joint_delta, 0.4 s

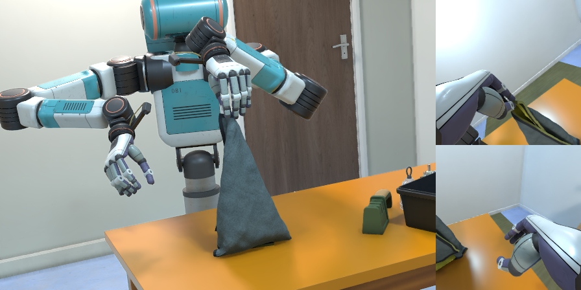R joints 84 57 -90 130 -151 69 -51, 539 -122 154, 32 52 -79, 85 -53 0, 40, tips 15 20 122, 21 75 123, 4 75 123, -12 76 120, -28 77 107. L joints 80 20 -50 97 20 -106 58, 660 92 314, 26 9 -96, -92 -29 -27, 0, tips 15 -43 122, 22 -53 121, 4 -49 123, -12 -48 120, -28 -50 106. Torso joints 314. Camera 1950 49 507, -98 1 -20, 3 99 -10

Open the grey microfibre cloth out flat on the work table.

R498500501501496502505501t500500500i500500500m500500500r500500500l500500500 L500496497494493505503500t507460473i496521489m501513493l500500500
